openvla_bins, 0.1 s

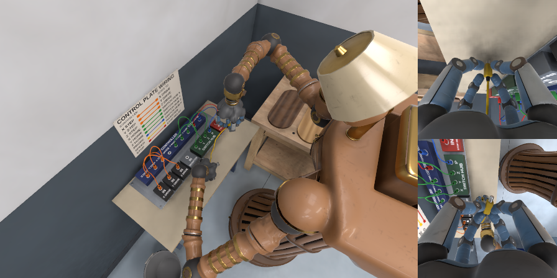R 103 -69 1051, 1 53 85, 17 83 -53, 13, tips 0 -18 176, 15 7 175, 2 14 175, -16 -5 175. L 5 184 1287, 18 8 98, -87 47 12, 28, tips 0 23 179, 23 0 179, 0 -24 179, -24 0 179. Base. Camera 1221, -1 -54 -84

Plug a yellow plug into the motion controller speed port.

128 128 128 128 128 128 0 128 128 128 128 128 128 128 128 128 128 128 128 128 128 128 128 128 128 26 128 126 128 127 128 128 128 129 128 129 128 128 128 128 128
